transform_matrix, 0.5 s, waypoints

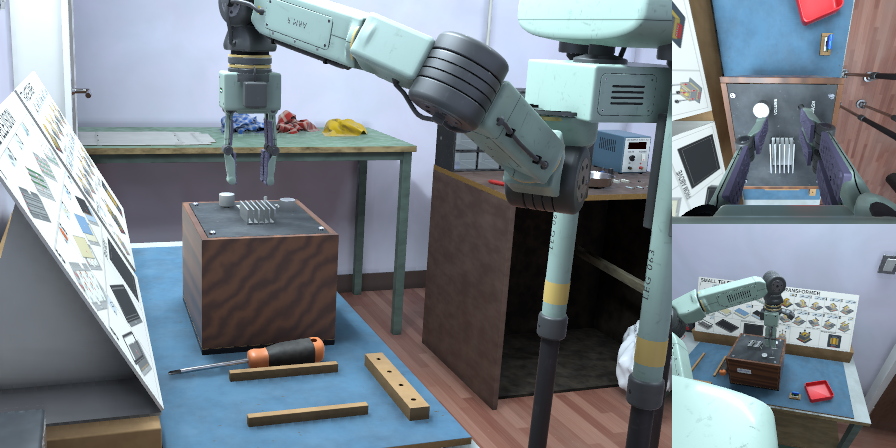R 684 -74 226, -1 0 -100, -100 -4 1, 41. Base. Camera 868 1120 441, -25 -94 -24, -97 25 4
matrix: 0.044 -0.999 -0.008 0.684 -0.999 -0.044 0.000 -0.074 -0.001 0.008 -1.000 0.226; gripper: 0.041
base: 0.000 0.000 0.000

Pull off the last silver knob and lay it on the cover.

matrix: 0.043 -0.999 -0.001 0.716 -0.999 -0.043 0.001 -0.083 -0.001 0.000 -1.000 0.225
